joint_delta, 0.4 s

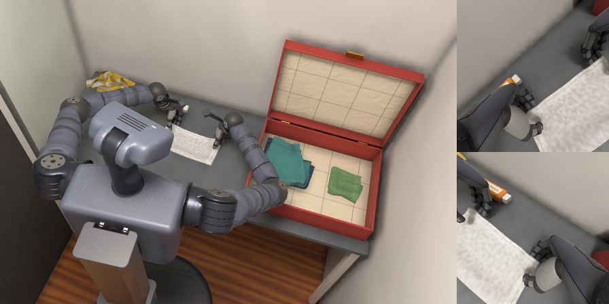R joints 43 32 -52 87 49 -73 45, 561 -134 37, -33 24 -91, 94 3 -33, 35, tips 15 22 124, 21 72 125, 4 72 125, -12 72 121, -28 74 109. L joints 70 20 -90 67 73 -58 36, 600 55 36, -37 -5 -93, -90 28 35, 35, tips 15 -22 124, 21 -72 125, 4 -72 125, -13 -72 121, -28 -74 109. Torso joints 733. Base. Camera -425 -290 1484, 55 6 -83, 20 -98 7

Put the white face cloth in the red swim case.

R520490504469514497475499t500500500i500500500m500499500r500500500l500500500 L506485510465512497475500t500500500i500500500m500500500r500500500l500500500 B500500500
